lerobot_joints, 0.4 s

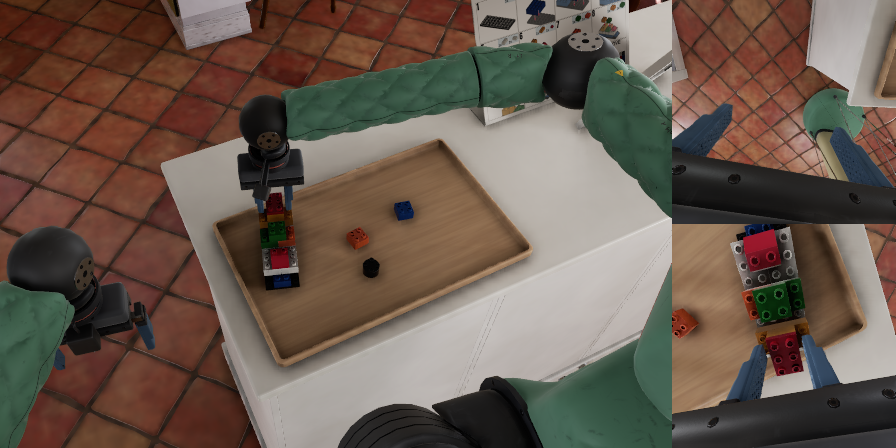R joints 85 2 -97 86 85 -82 -89, 702 272 102, 0 1 -100, 12 99 1, 40. L joints -53 70 62 137 86 -103 30, 406 560 230, 0 0 -100, 0 -100 0, 110. Torso joints 810. Base. Camera -48 360 1033, 58 -16 -80, -26 -97 1
{"right_j1.pos": 84.8, "right_j2.pos": 2.0, "right_j3.pos": -97.2, "right_j4.pos": 85.8, "right_j5.pos": 85.0, "right_j6.pos": -81.6, "right_j7.pos": -88.7, "right_grip.pos": 37, "left_j1.pos": -53.3, "left_j2.pos": 70.0, "left_j3.pos": 61.5, "left_j4.pos": 137.1, "left_j5.pos": 86.3, "left_j6.pos": -102.9, "left_j7.pos": 29.7, "left_grip.pos": 100, "t1.pos": 810.0, "forward.pos": 0.0, "left.pos": 0.0, "turn_left.pos": 0.0}

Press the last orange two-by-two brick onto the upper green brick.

{"right_j1.pos": 85.0, "right_j2.pos": 2.0, "right_j3.pos": -97.0, "right_j4.pos": 86.0, "right_j5.pos": 85.2, "right_j6.pos": -81.8, "right_j7.pos": -88.5, "right_grip.pos": 42, "left_j1.pos": -53.3, "left_j2.pos": 69.8, "left_j3.pos": 61.7, "left_j4.pos": 137.3, "left_j5.pos": 86.3, "left_j6.pos": -103.1, "left_j7.pos": 29.7, "left_grip.pos": 100, "t1.pos": 810.4, "forward.pos": 0.0, "left.pos": 0.0, "turn_left.pos": 0.0}
